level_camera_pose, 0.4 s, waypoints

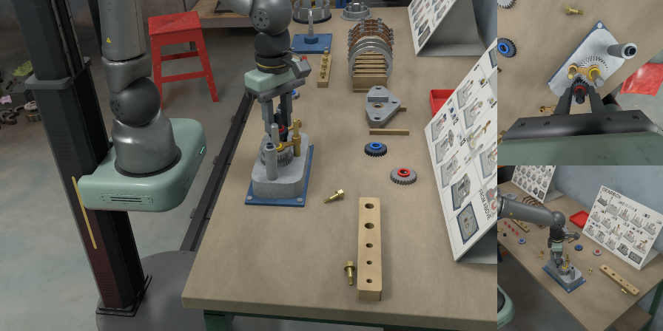R 12 533 960, 0 100 0, -79 0 -61, 32. Camera 638, -5 55 84, 100 9 0
R503633490500600500421500439032

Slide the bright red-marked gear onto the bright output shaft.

R505623490
